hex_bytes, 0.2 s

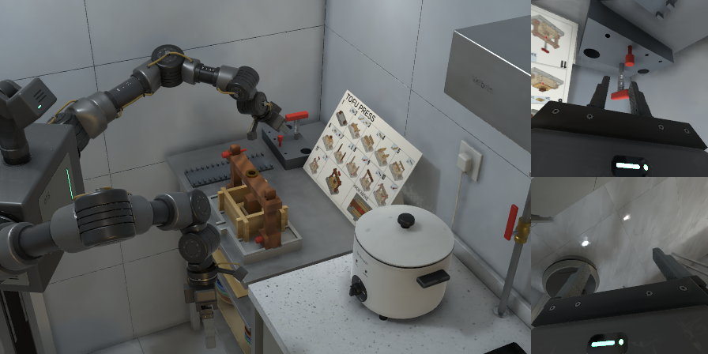R -125 1179 1116, 8 94 -32, 15 -33 -93, 110. L 55 1181 2021, 45 71 53, -67 -12 73, 34. Base. Camera 1316, 0 56 83, 100 0 0

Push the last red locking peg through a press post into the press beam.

8008008008008008000008298868EB7CC7EA6A9B05800800800
